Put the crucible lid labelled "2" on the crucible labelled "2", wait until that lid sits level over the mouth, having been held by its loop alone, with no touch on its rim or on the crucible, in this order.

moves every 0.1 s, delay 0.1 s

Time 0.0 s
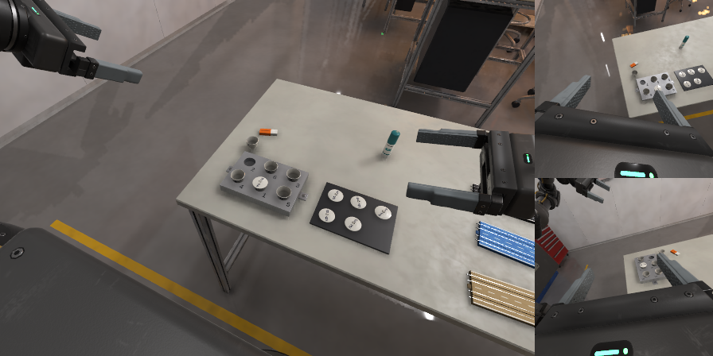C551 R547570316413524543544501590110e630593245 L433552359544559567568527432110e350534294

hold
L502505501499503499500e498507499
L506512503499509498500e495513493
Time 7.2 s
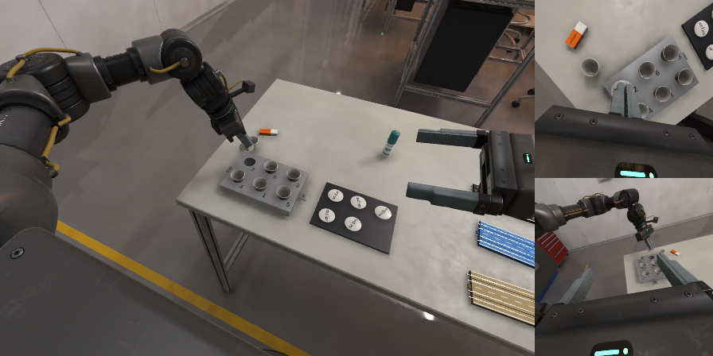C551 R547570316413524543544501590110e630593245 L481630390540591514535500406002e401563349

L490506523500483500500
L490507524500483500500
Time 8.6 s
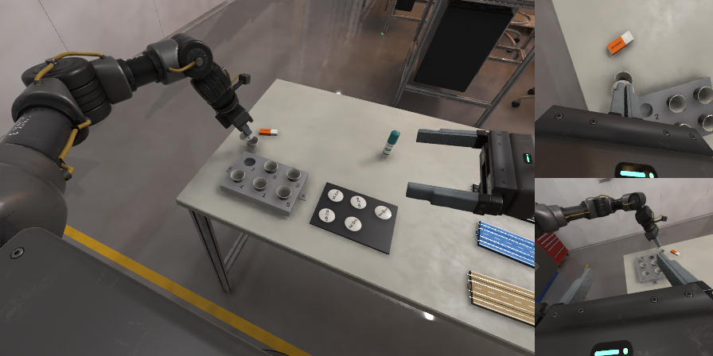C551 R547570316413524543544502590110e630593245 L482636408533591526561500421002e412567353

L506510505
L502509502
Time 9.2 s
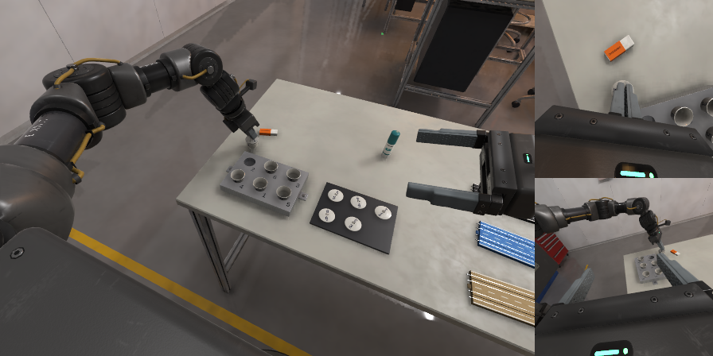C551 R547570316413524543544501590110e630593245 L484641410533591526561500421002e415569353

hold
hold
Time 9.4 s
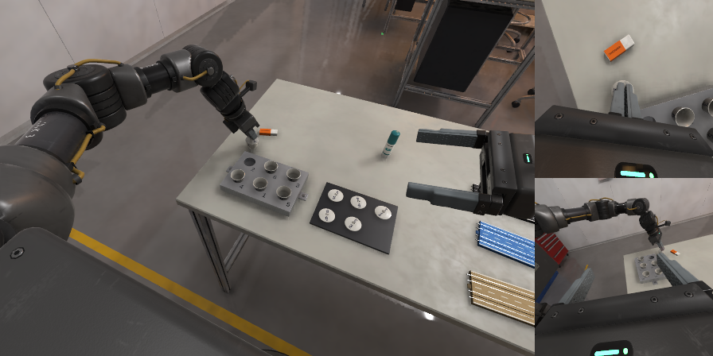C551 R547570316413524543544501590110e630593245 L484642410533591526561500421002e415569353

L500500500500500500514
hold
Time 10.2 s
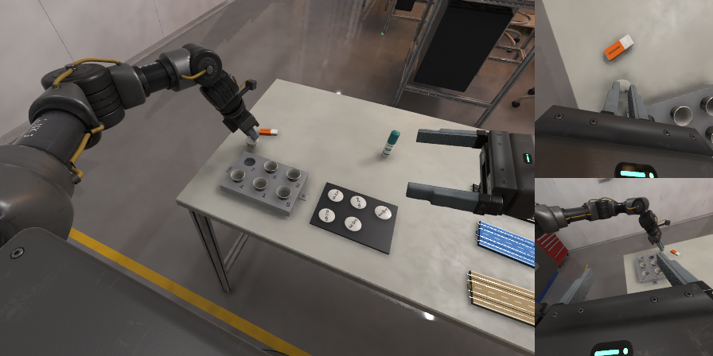C551 R547570316413524543544502590110e630593245 L484640409533591526561500421023e414569353

L487471490500500500540
L483469487500500500540
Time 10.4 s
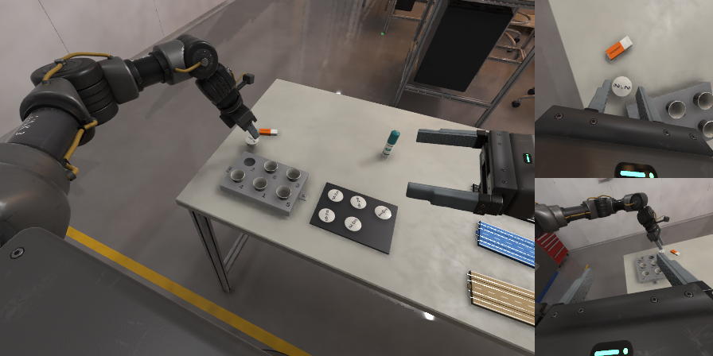C551 R547570316413524543544502590110e630593245 L481632407533590526561501421059e410565352

L482472486499500500540
L485477489499500500537
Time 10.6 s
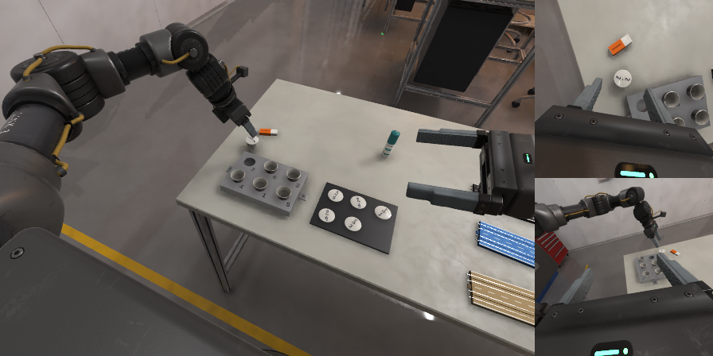C551 R547570316413524543544501590110e630593245 L478628405533590526561501421081e407563352

L489484492
L495492495
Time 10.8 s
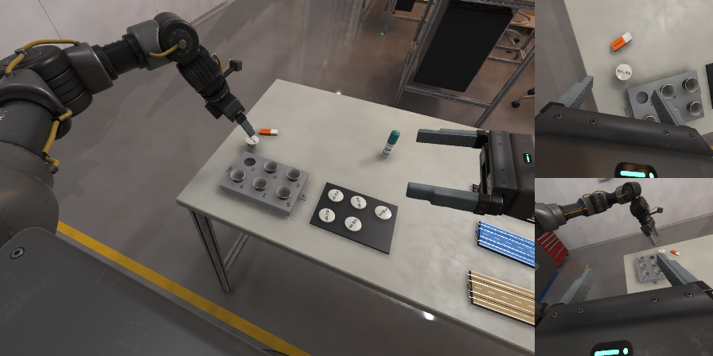C551 R547570316413524543544501590110e631593246 L475623403533591526561500421109e403561351

L499497499500500500500
L500500500
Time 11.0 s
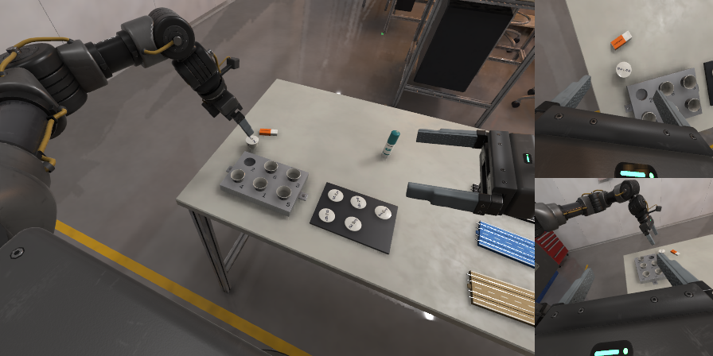C551 R547570316413524543544501590110e630593246 L474622402533591526561500421110e402560350

hold
hold
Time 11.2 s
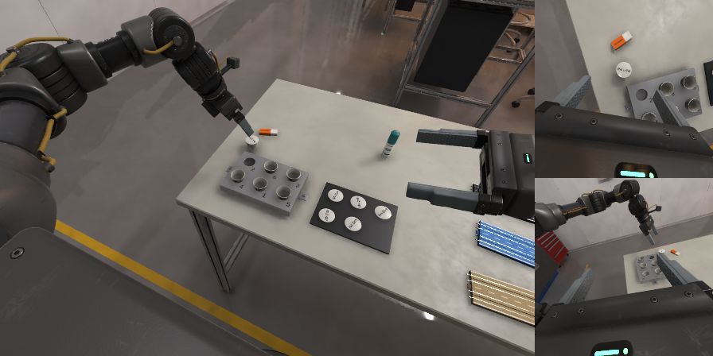C551 R547570316413524543544502590110e630593245 L474622402533591526561500421110e401560350

hold
hold
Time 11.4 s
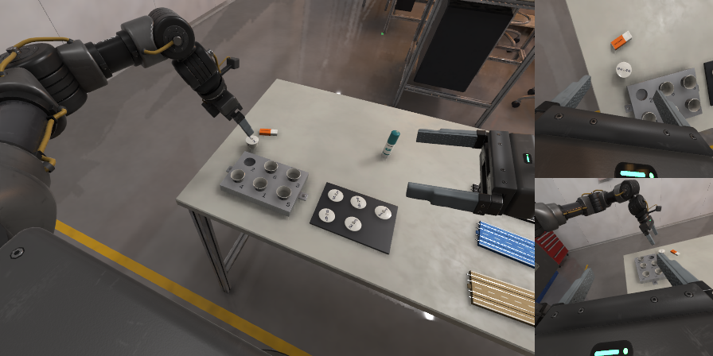C551 R547570316413524543544501590110e630593245 L474622402533591526561500421110e401560350

hold
hold
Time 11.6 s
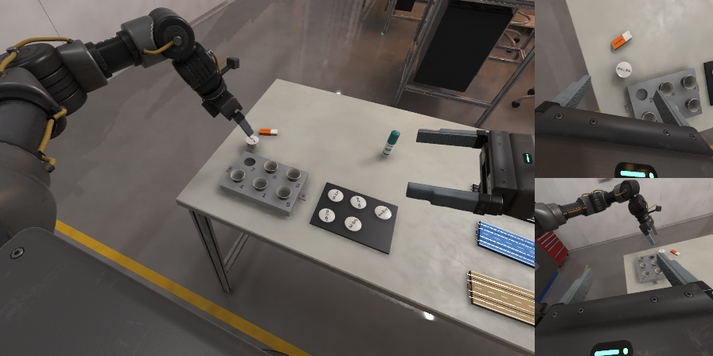C551 R547570316413524543544501590110e630593245 L474622402533591526561500421110e401560350

hold
hold
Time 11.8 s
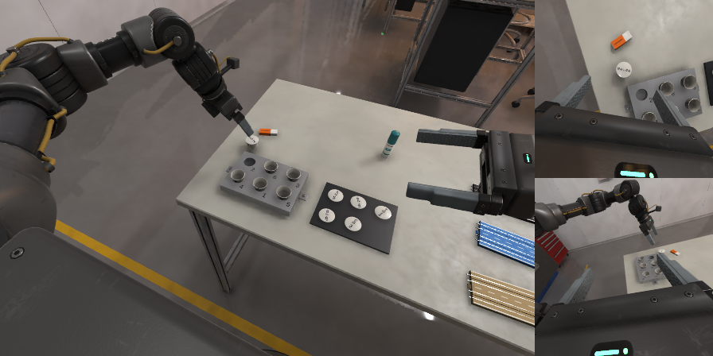C551 R547570316413524543544501590110e630593245 L474622402533591526561500421110e401560350

hold
hold
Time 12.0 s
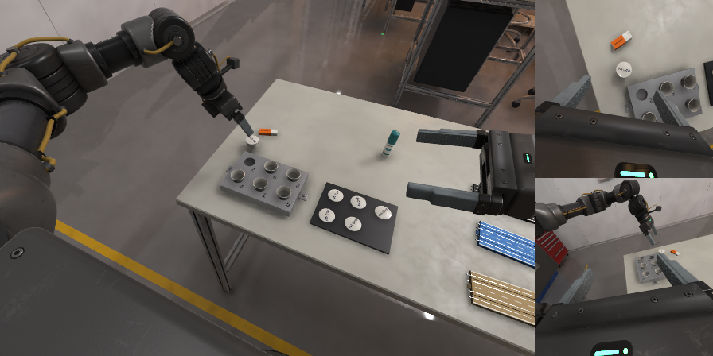C551 R547570316413524543544501590110e630593245 L474622402533591526561500421110e402560350

hold
hold
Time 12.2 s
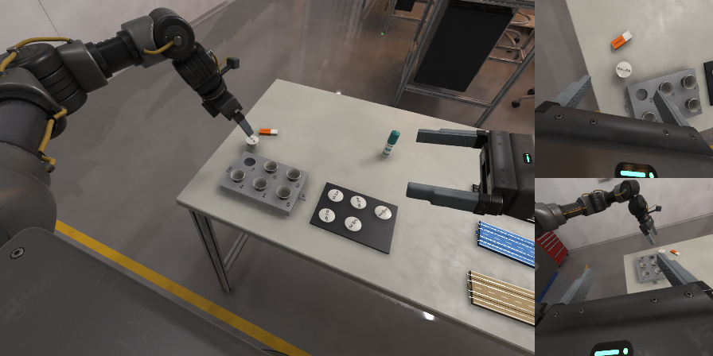C551 R547570316413524543544501590110e630593245 L474622402533591526561500421110e401560350

hold
hold
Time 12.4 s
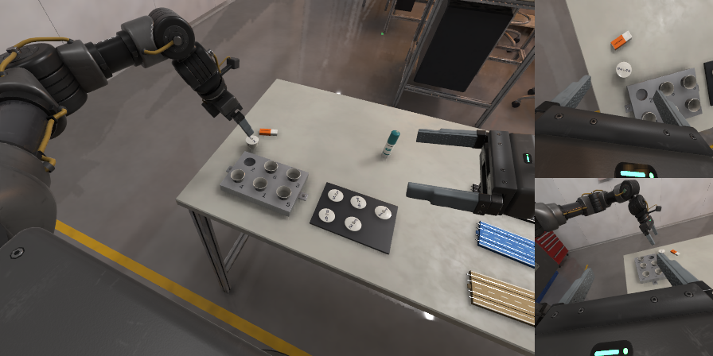C551 R547570316413524543544501590110e630593245 L474622402533591526561500421110e401560350

done
